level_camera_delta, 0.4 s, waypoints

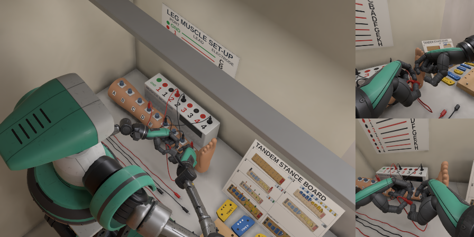R 70 1411 837, -50 70 51, 71 0 70, 12, tips 18 27 107, 18 65 108, 6 44 66, -10 42 59, -21 40 53. L 59 1420 849, 54 71 -46, -82 32 -47, 1, tips 19 -34 106, 21 -55 109, 7 -44 70, -10 -40 62, -21 -39 56. Base. Camera 2420, 5 81 58, 100 -6 0

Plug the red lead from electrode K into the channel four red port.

R503495496500500500499t500500500i499500500m500499508r500499506l500499506 L500500500500500500499t500493496i500510494m500500495r500499495l500499497 B500499500
